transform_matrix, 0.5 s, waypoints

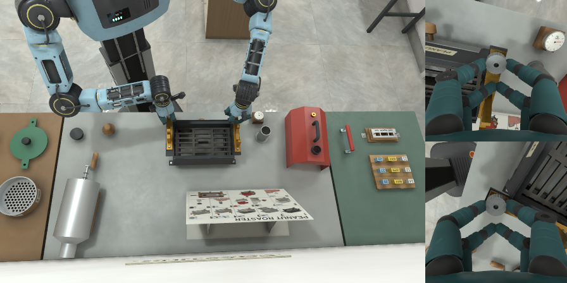R 319 -26 957, -1 0 -100, 100 -8 -1, 21, tips 18 -19 130, 19 19 131, -19 5 126, -19 -6 126. L 481 223 957, 1 0 -100, 33 94 0, 21, tips 18 18 130, 19 -19 131, -19 -5 126, -19 6 126. Base. Camera 803 -208 2026, -25 25 -93, 55 83 8
right matrix: 0.076 0.997 -0.007 0.319 0.997 -0.076 0.001 -0.026 0.000 -0.007 -1.000 0.957; gripper: 0.021; thumb: 0.018 -0.019 0.130; index: 0.019 0.019 0.131; middle: -0.019 0.005 0.126; ring: -0.019 -0.006 0.126
left matrix: -0.944 0.331 0.005 0.481 0.331 0.944 0.000 0.223 -0.005 0.001 -1.000 0.957; gripper: 0.021; thumb: 0.018 0.018 0.130; index: 0.019 -0.019 0.131; middle: -0.019 -0.005 0.126; ring: -0.019 0.006 0.126
base: 0.000 0.000 0.000

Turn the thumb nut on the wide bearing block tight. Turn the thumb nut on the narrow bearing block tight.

right matrix: 0.408 0.913 -0.001 0.312 0.913 -0.408 0.000 -0.024 0.000 -0.001 -1.000 0.959; gripper: 0.005; thumb: 0.018 0.006 0.119; index: 0.019 -0.017 0.111; middle: -0.019 -0.016 0.113; ring: -0.019 0.015 0.113
left matrix: -0.777 0.629 0.003 0.478 0.629 0.777 -0.005 0.217 -0.005 -0.002 -1.000 0.958; gripper: 0.006; thumb: 0.018 -0.008 0.118; index: 0.019 0.016 0.111; middle: -0.019 0.015 0.113; ring: -0.019 -0.014 0.114
